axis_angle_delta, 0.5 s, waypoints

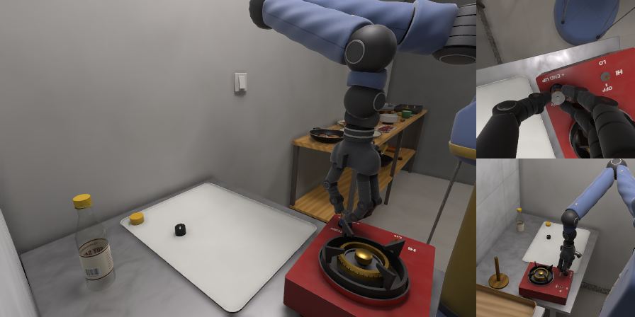R 516 -240 123, -1 -1 -100, 3 100 -1, 14, tips 0 -18 176, 15 19 178, -15 18 178. Base. Camera 1019 71 446, -50 -80 -33, -85 53 -1

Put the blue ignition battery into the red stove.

position: -0.1 0.0 -2.0; rotation: 0.62 -0.79 0.00 0.1; gripper: 0.0; thumb: 0.0 1.1 -0.4; index: 0.0 -0.9 -0.3; middle: 0.0 -0.9 -0.4
base: 0.0 0.0 0.0
